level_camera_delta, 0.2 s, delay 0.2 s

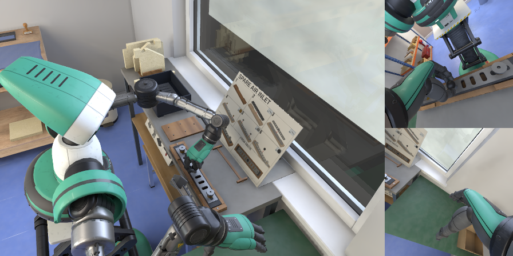R 84 648 332, 0 100 0, 92 0 39, 96, tips 15 -12 123, 21 106 124, 4 106 125, -13 107 122, -28 104 102. L 10 920 803, 0 100 -1, 82 0 58, 19, tips 15 -28 124, 24 -62 125, 6 -63 125, -10 -43 56, -22 -41 51. Base. Camera 981, 0 67 75, 100 0 0

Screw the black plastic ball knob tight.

R500500500500500500500 L500501499501508501504t499502500i500498500m500499500r500500500l501501501 B500500500
